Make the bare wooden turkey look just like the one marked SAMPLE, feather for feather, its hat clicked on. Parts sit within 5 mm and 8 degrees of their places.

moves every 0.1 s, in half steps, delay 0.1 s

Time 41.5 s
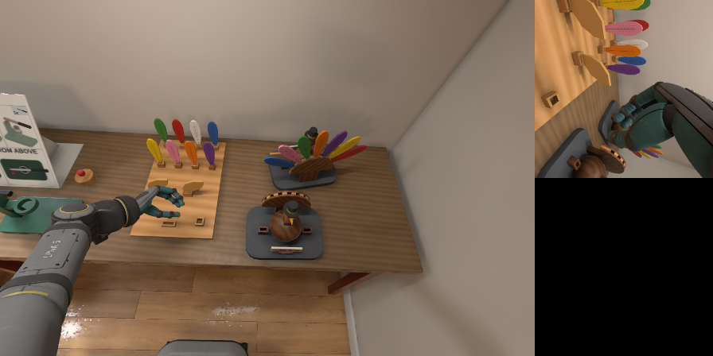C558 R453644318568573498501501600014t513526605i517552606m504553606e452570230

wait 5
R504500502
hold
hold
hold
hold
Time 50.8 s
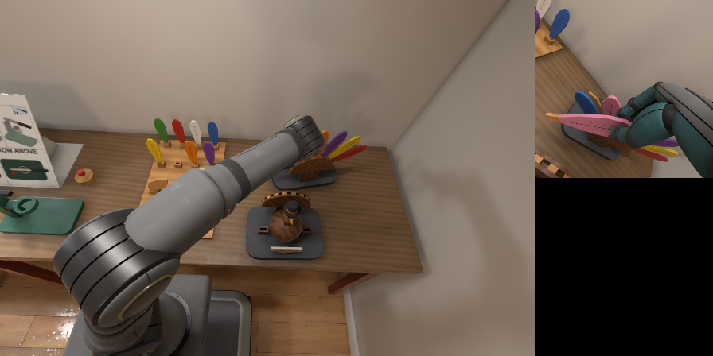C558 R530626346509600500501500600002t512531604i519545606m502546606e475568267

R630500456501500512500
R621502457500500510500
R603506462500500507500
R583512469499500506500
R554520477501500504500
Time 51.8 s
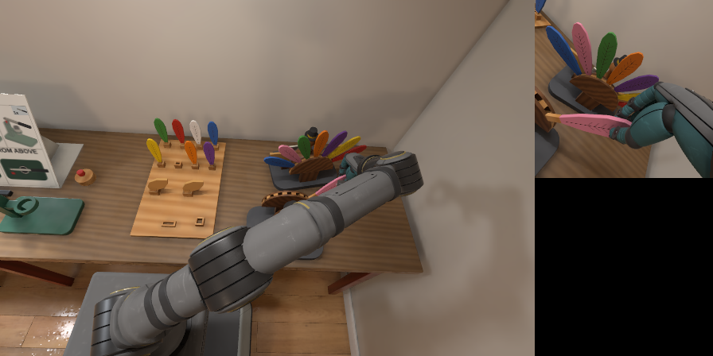C558 R559631334499600500501500600002t512531604i519545606m502546606e495582269

hold
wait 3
R497498502
hold
hold
hold
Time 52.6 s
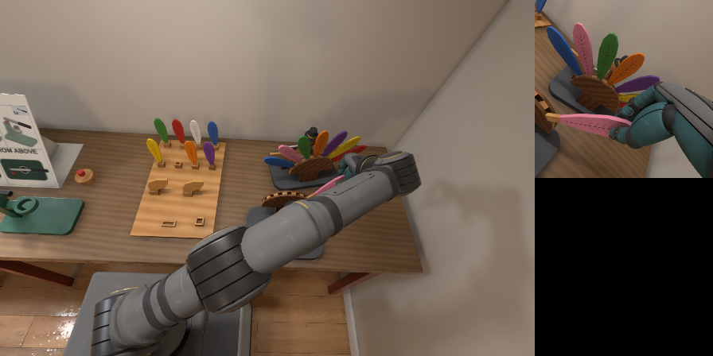C558 R559631334499600500501500600002t512531604i519545606m502546606e495582269

hold
R497502500504500499500
R497504500509500499500
R494506499512502499500
R494506499512502499500
R494506499514502500500
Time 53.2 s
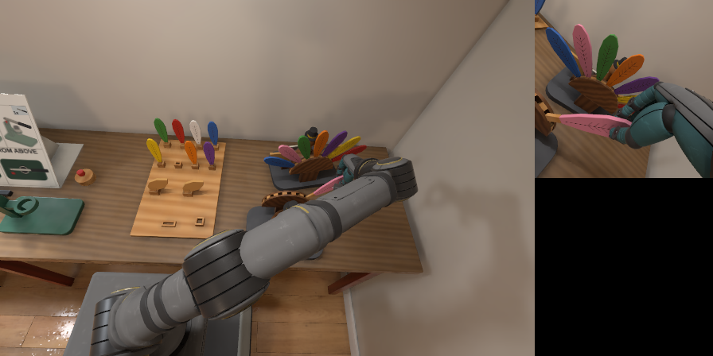C558 R558632334499600505501495600002t512531604i519545606m502546606e494580267

R496504501513500498500
R497504500509500499500
hold
hold
hold
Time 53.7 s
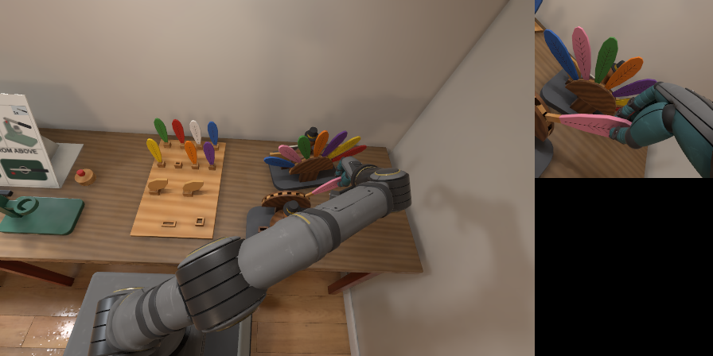C558 R557633334500599512501488599002t512531604i519545606m502546606e493579264

R500500503
R498502504
R496504505
R495504503
R494504502
R493506500
hold
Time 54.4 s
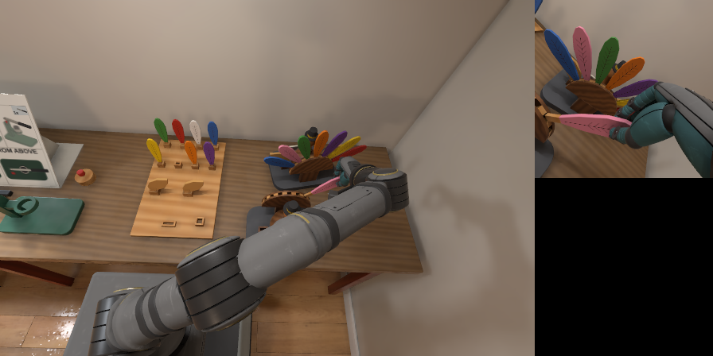C558 R557634335500599512501488599002t512531604i519545606m502546606e493579264

R496504501
hold
hold
hold
R494508502
R486516500
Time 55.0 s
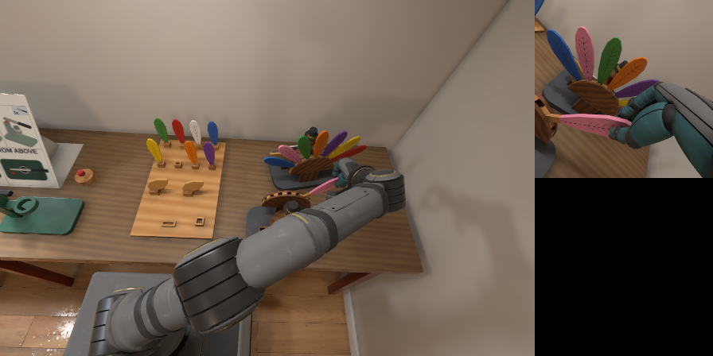C558 R556635335500599512501488599002t512531604i519545606m502546606e492578264

R480522499503500500500
R480522499
hold
R493508500
hold
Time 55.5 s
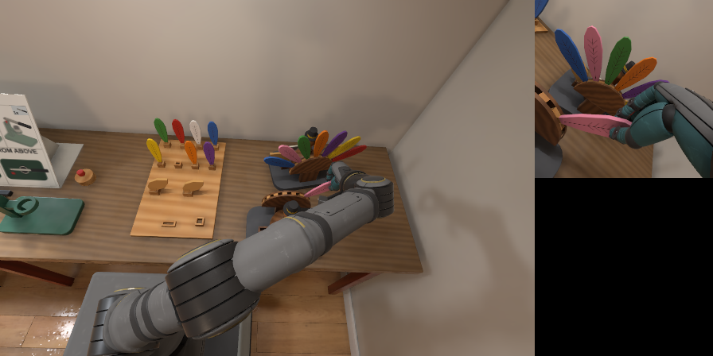C558 R553639334500599513501487599002t512531604i519545606m502546606e491577263

hold
hold
Rt500501500i499500500m501500499
Rt501500500i500499500m500499500
Rt500499500i500501500m500501500
Rt500499500i501501500m499501500
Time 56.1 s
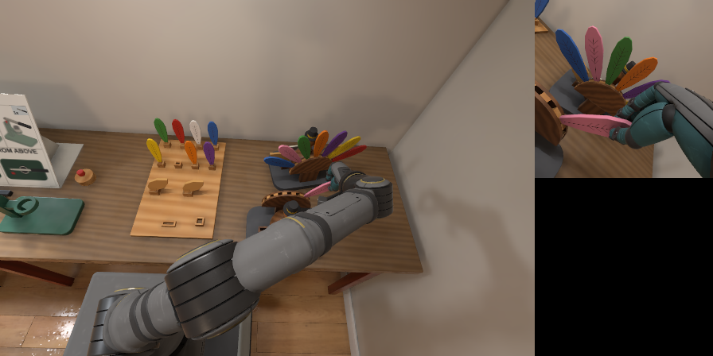C558 R553639334500599513501487599003t512530605i518546606m502547606e491577263

Rt500498500i500503500m500503500
Rt500497500i500503500m500503500
Rt500492500i500509500m500510500
Rt501493500i500509500m501509499
Rt501496500i499507500m501506499
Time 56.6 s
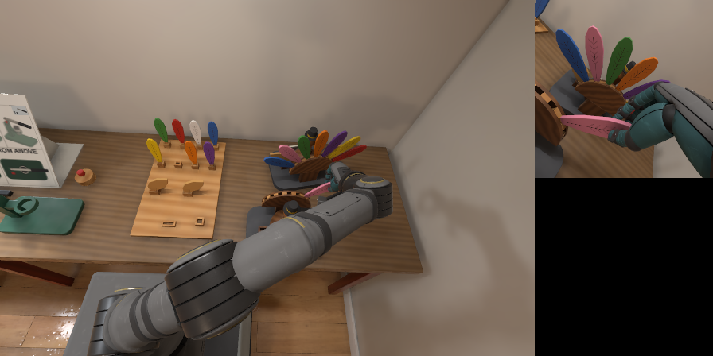C558 R553639334500599513501487599011t512526605i519550606m502551606e491577263

hold
Rm501500500
hold
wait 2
R510476500
R519452499
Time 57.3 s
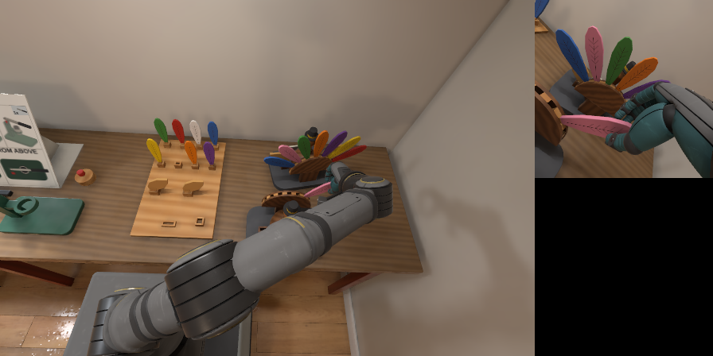C558 R553639334500599513501487599022t513522605i518557606m503557606e491577263

R526426499
R518416502500500497500
R478430520499504488500
R428456540498506480500
R391484557498508472500
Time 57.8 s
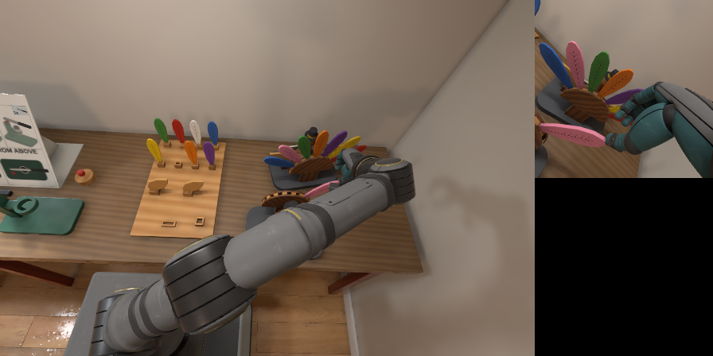C558 R554625336503599513502487599022t513522605i518557606m503557606e490576264

R374502561497508468500
R371512563499508467500
R371516563498510465500
R373518562496510466500
R375518563497510468500
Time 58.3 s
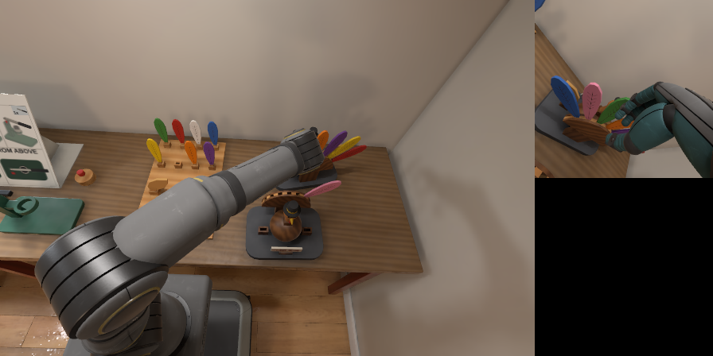C558 R527626350530595509506488599022t513522605i518557606m503557606e463564264

R384516561498506472500
R395514559499504474500
R402516559498504477500
R400520563497502478500
R397522569497502478500
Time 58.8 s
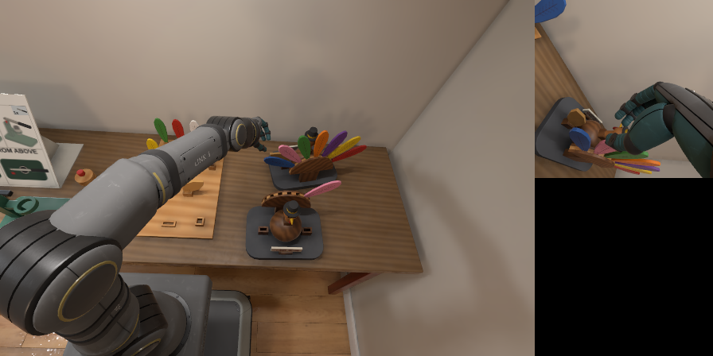C558 R506629361546589505508490599022t513522605i518557606m503557606e456563264

R396524578497502478500
R395526583497502478500
R394530586497500478500
R394532589495498479500e496538596
R395534590492498481500
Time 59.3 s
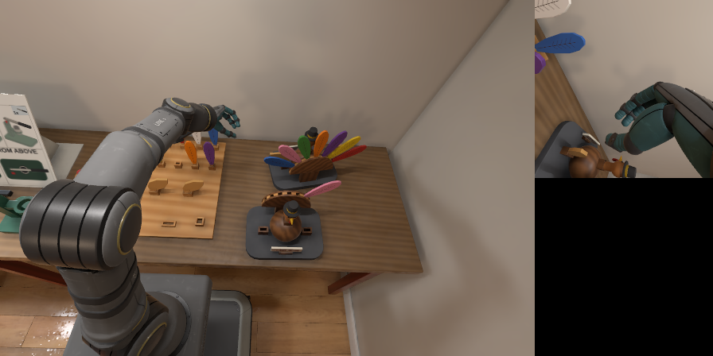C558 R482635379561580501507493599022t513522605i518557606m503557606e458567280

R399538590491496484500
R405540588492496486500
R415544581494496487500
R435548567493496490500
R455550551494496492500
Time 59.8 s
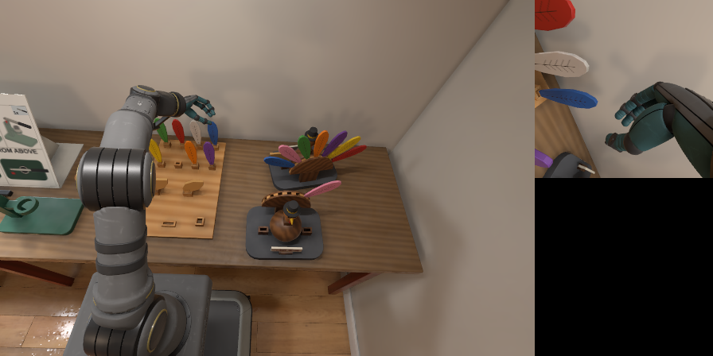C558 R464643396568573498505498600022t513522605i518557606m503557606e454578298

R477536530
hold
hold
hold
hold
hold
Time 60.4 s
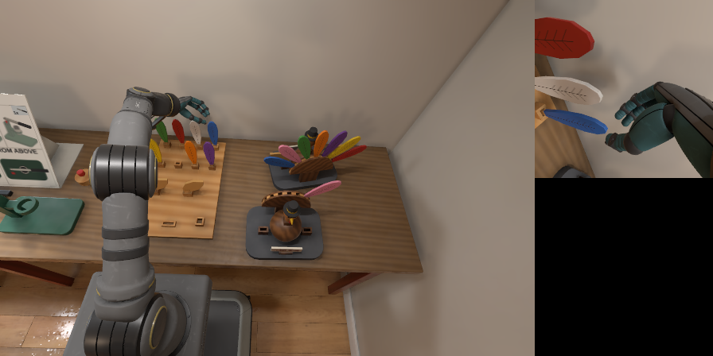C558 R460648401570571498504500600022t513522605i518557606m503557606e451586306

hold
R503500498
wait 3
R503500500
R506514501499500498500
R512530499
